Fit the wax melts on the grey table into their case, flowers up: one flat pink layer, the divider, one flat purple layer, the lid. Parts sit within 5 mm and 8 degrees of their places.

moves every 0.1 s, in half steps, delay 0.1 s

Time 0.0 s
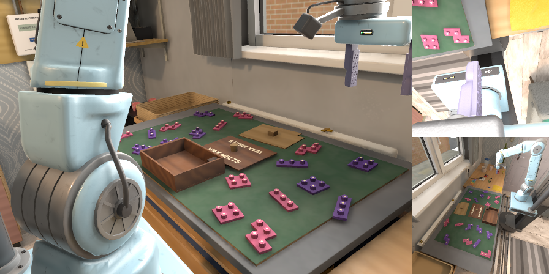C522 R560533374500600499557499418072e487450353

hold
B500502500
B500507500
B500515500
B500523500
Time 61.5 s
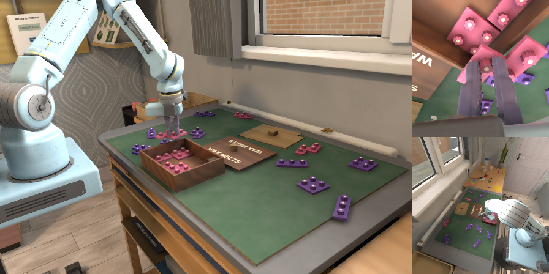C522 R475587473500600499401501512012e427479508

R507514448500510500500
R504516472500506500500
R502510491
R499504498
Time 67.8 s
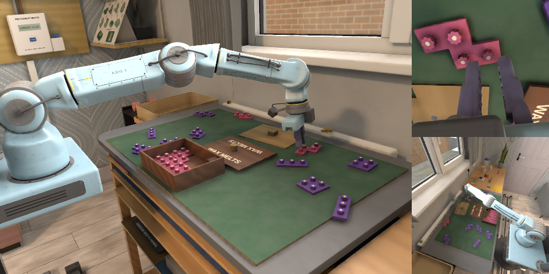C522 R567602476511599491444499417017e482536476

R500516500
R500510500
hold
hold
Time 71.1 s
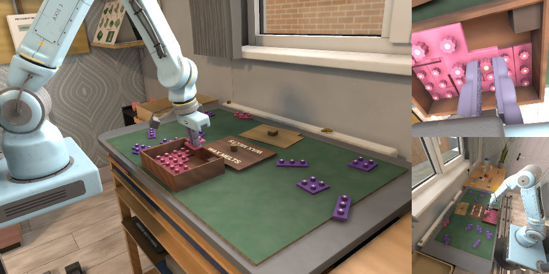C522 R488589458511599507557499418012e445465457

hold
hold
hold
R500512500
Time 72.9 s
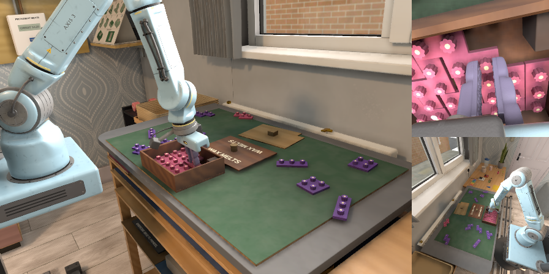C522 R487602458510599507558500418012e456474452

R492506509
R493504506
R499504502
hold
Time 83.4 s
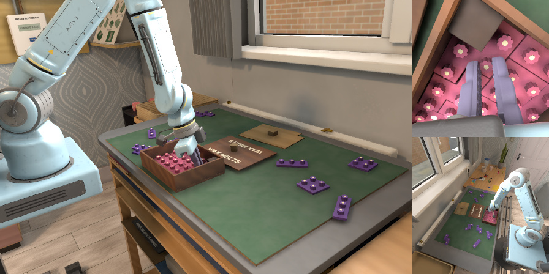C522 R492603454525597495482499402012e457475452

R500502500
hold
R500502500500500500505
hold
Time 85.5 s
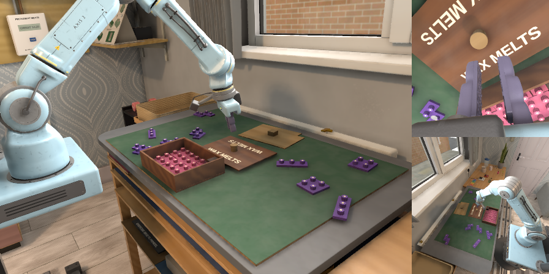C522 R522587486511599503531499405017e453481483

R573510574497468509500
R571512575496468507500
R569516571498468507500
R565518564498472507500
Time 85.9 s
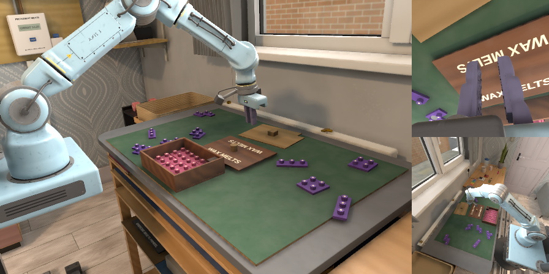C522 R535590500505600502550499414017e463497488

R560520559497474505500
R550524554497478503500
R544528547497480503500
R536530537497484503500
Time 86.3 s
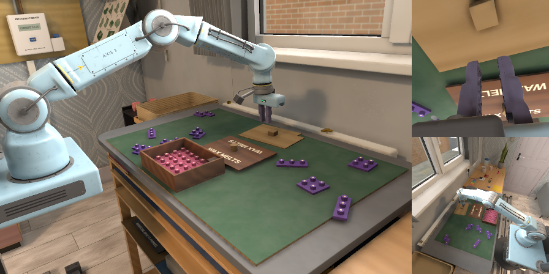C522 R547596513500600499566499425017e472517490

R523530522499490502500
R512528511
R506516505502498499500
hold
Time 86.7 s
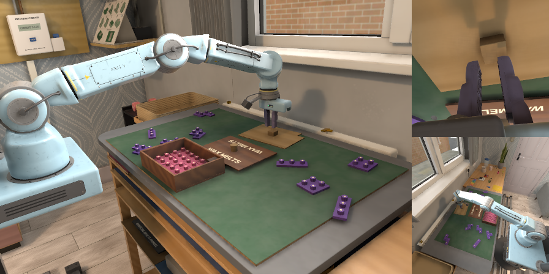C522 R550601515499600499569500427017e475529490

hold
R500498500500500500515
hold
hold
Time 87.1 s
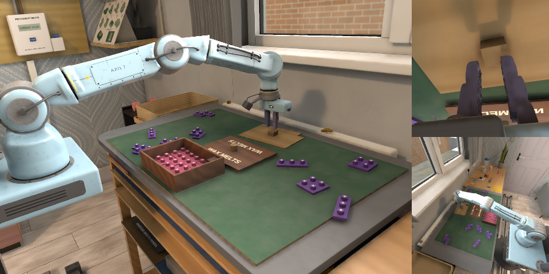C522 R550600515499600499569500428031e475529490

hold
hold
R500508500
R500520500
R500528500
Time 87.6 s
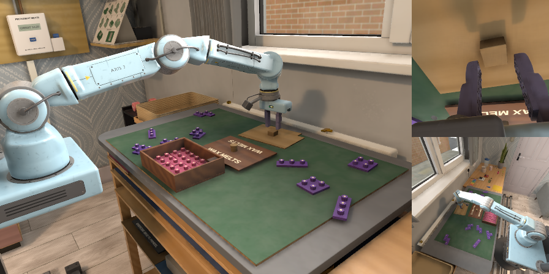C522 R550602515499600499569500428032e476530490

R500526500
R500518500
hold
hold
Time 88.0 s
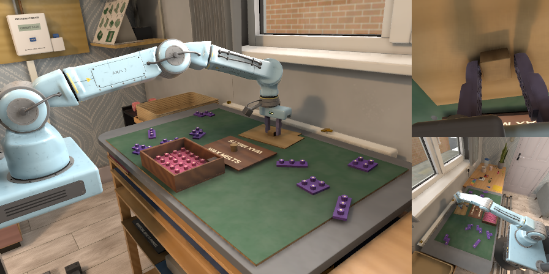C522 R550606515499600499569500428032e476532490

R500500500499500498488
hold
R500500500500500500500
R500500500
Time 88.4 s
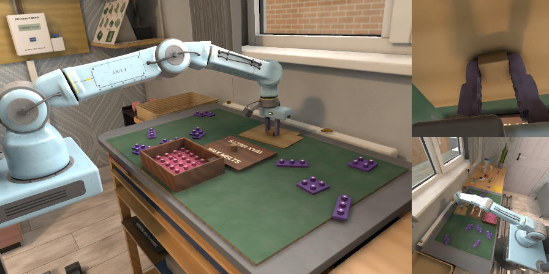C522 R550606515500600499569499427026e476532490

hold
R498490499500500500493
R495472497
R482458489500500500504
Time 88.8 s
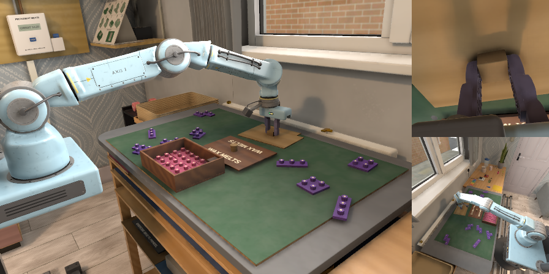C522 R549605515500600499569499427025e475529490

R465456475500502500500
R452456466
R439460458500504500500
R428466449e453398495
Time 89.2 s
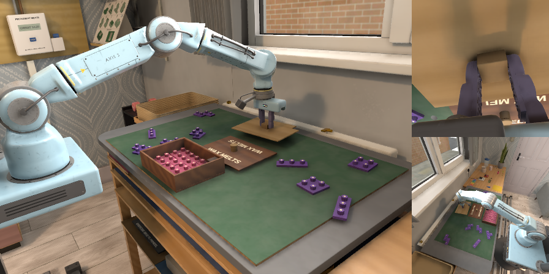C522 R542596509500600499568499426025e468508490

R421472445501504502500
R418476441499504502500
R414480436498506501500
R412484437
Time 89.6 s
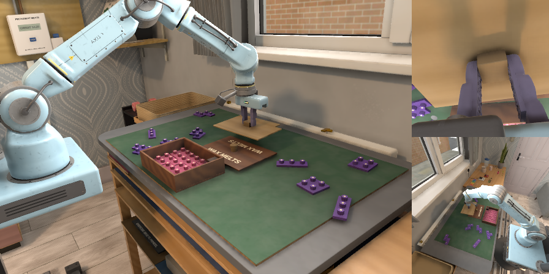C522 R524590497500600499565499424025e457488486

R413490439499504502500
R413492439499506502500
R412494437
R412496437500504500500
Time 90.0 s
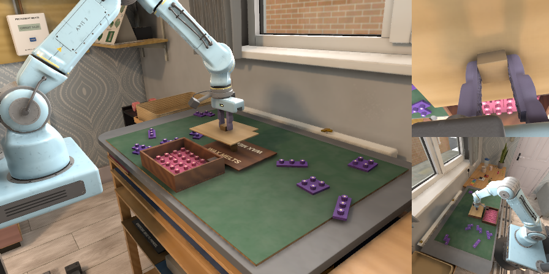C522 R505587483500600499562499422025e448475479

R413500439501506502500
R413504441e468464470
R420508443500504500500
R425512445500504500500
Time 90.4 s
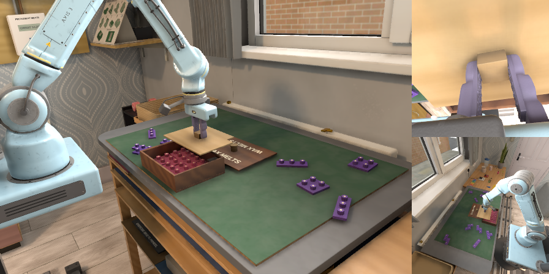C522 R486587470499600499560500420025e441466471

R444518460
R468520478498502501500
R487514491
hold
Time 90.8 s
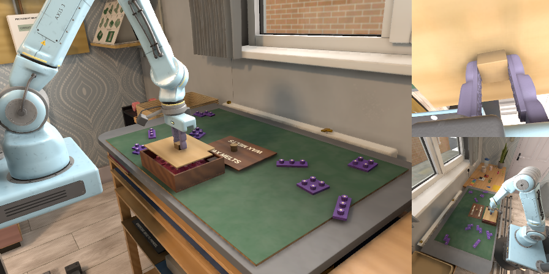C522 R476591462499600499558499418025e442465467

hold
R502500499
hold
R502506499
R502512499
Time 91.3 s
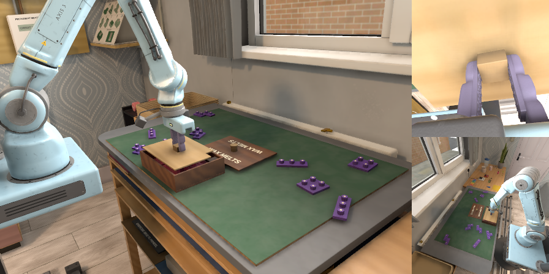C522 R476591462499600499558499418025e442466467

R500514500
R500512500
R500514500
R500516500
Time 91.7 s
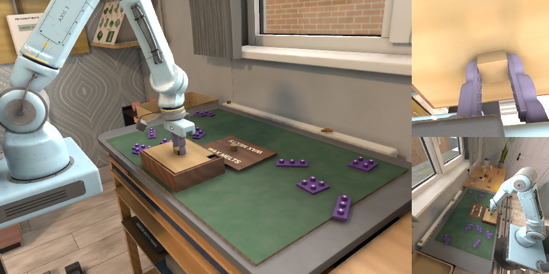C522 R476594462499600499558499418025e445468467

R500520500
R500520500
R500518500
R498516501
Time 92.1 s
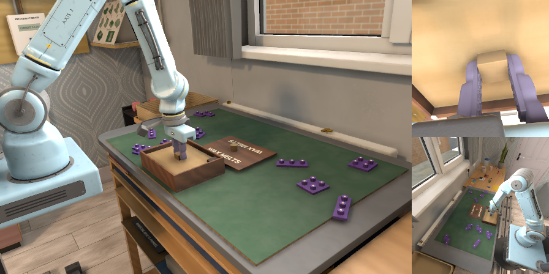C522 R476598462499600499558500418025e449470466

R500510500
hold
hold
R500500500500500500510
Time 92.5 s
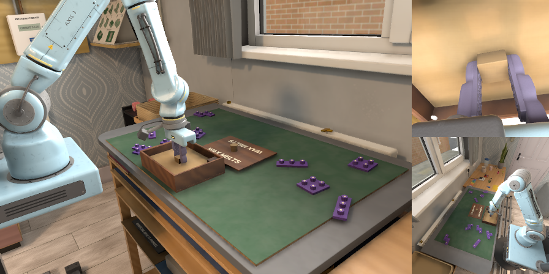C522 R476600462499600499558499418025e450471466

R500500500500500500509
hold
hold
hold
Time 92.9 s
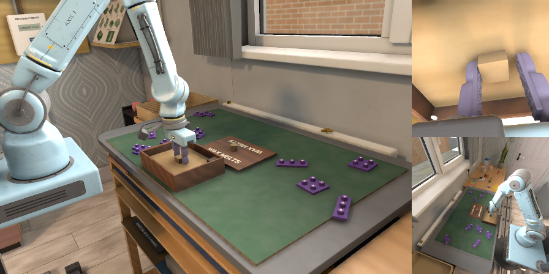C522 R476600462499600499558499418034e450471466

hold
R499498502
R499480502
R499458504
R501448525500494500500
R505450553500488500500
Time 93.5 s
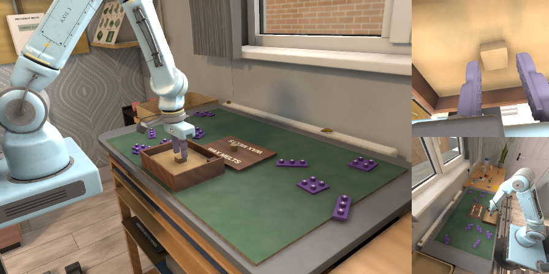C522 R476593464499600499559499419034e443467469

R509460579500482500500
R507472594500480500500
R510482603500478500500
R509488606500478500500
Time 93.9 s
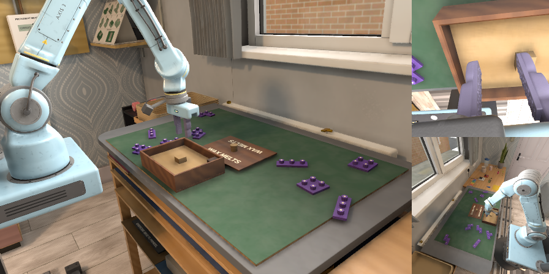C522 R478586484500600499570499429034e435465479

R511492605500478500500
R510496603500478500500e488520556
R508500604500478500500
R509502606500478500500
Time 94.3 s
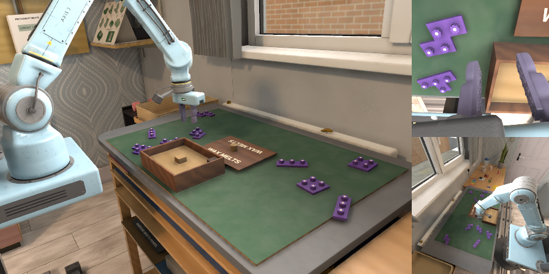C522 R480585507500600498581499441034e432469491

R509504606500478500500
R511506605500478500500
R509508606502478501500
R508510604502478501500
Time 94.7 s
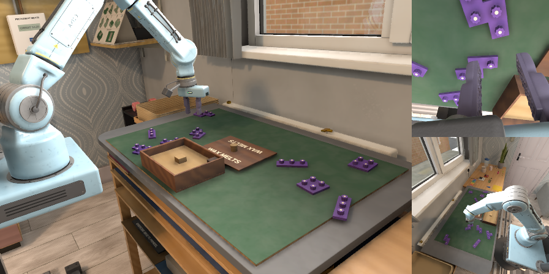C522 R482587533499600498591500458034e432477501

R510512602500478500500
R511514605500478500500
R510516603502478499500
R510518602502478499500
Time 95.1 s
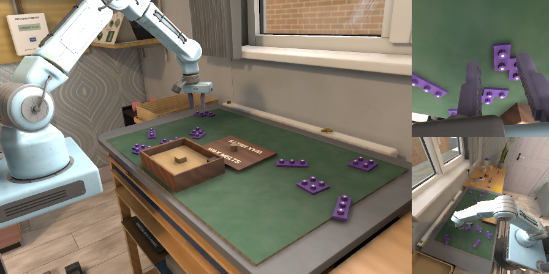C522 R484589553500600498596500472034e434488511

R508522604500478500500
R510524602500478500500
R507530594502480499500
R508534583502484499500
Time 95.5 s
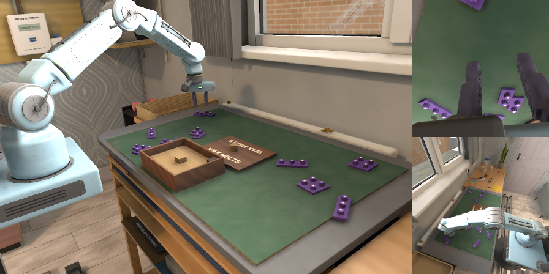C522 R486595574500600498599500488034e437505521

R507534556502488499500
R504532528
R502518508
R501508502500500500500
